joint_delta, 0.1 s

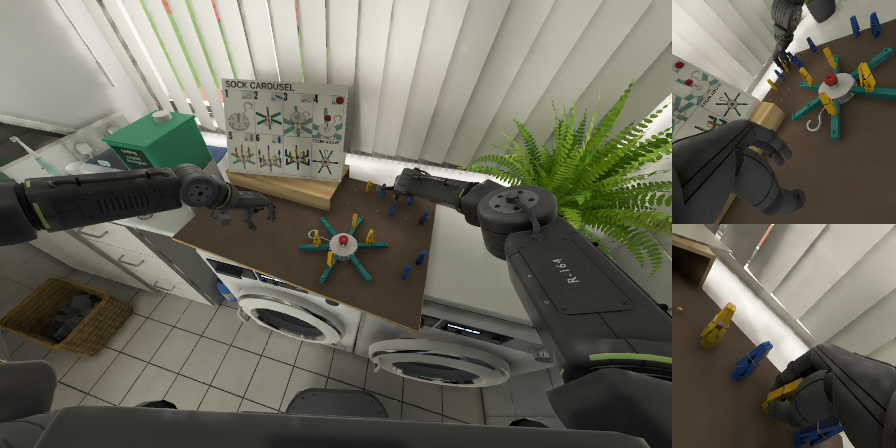R joints 82 16 -120 44 55 -34 75, 747 -192 38, 18 -4 -98, 96 -19 18, 7, tips 12 28 104, 20 47 106, 5 47 105, -8 34 54, -18 33 49. L joints 103 60 -121 106 93 -33 -2, 525 220 124, 0 0 -100, -71 70 0, 36, tips 12 -15 104, 20 -63 105, 6 -64 105, -8 -34 55, -18 -33 50. Torso joints 809. Base. Head 2 49. Camera 133 4 585, 65 2 -76, 4 -100 0

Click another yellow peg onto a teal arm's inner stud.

R500500500499500500499493t502515495i499494498m500495497r500500498l501500499 L500500500500500500500499t500500500m500500500r500500500l500500499 B500500500
